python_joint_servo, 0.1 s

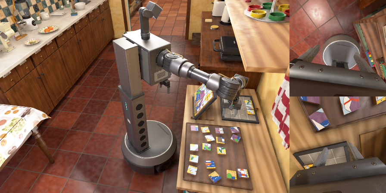R joints 80 83 -101 107 -70 -7 69, 349 -558 794, -1 0 -100, -69 72 1, 63. L joints -9 5 -31 116 -1 -105 33, 294 116 643, 0 0 -100, 0 -100 0, 110. Torso joints 695. Base. Camera -652 -1136 1826, 39 68 -63, 83 -55 -7
right.servo_j([1.388, 1.448, -1.756, 1.862, -1.229, -0.118, 1.203])
right.gripper.move(0.063)
left.servo_j([-0.165, 0.094, -0.548, 2.017, -0.021, -1.828, 0.576])
left.gripper.move(0.110)
torso.move(0.695)
base.move(0.000, 0.000, 0.000)

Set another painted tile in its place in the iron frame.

right.servo_j([1.342, 1.622, -1.762, 1.934, -1.176, -0.128, 1.202])
left.servo_j([-0.165, 0.095, -0.548, 2.018, -0.022, -1.827, 0.576])
